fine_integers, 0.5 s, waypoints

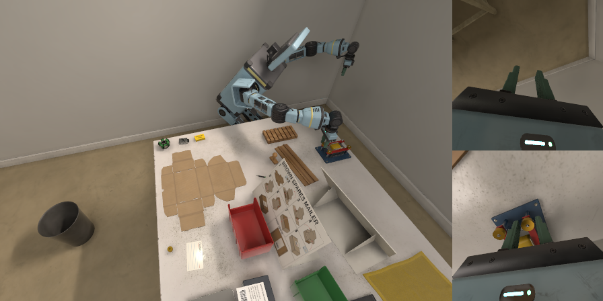R 680 -338 79, 0 1 -100, -56 83 0, 32. L 637 467 149, 0 0 -100, -11 99 0, 34. Base. Camera 610 -1445 1107, -34 56 -75, 88 48 -3
67986,-33819,7856,-9191,29993,69,3218,63663,46699,14922,-1727,31361,-37,3373,0,0,0

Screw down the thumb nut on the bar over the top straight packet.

67986,-33803,7811,-24021,20182,12,3218,63667,46716,14907,-1751,31364,-46,3373,6,4,-3
